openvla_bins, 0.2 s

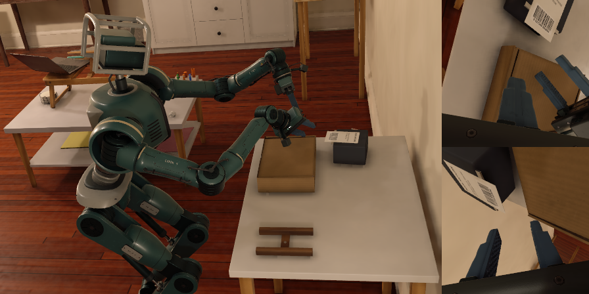R 302 -62 1944, 74 21 64, -62 59 52, 38. L 276 -134 2010, 38 92 -2, -14 3 -99, 0. Base. Camera 1068, -12 -86 -50

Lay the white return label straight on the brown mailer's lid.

153 130 133 131 134 126 89 128 128 129 127 128 127 0 128 128 128
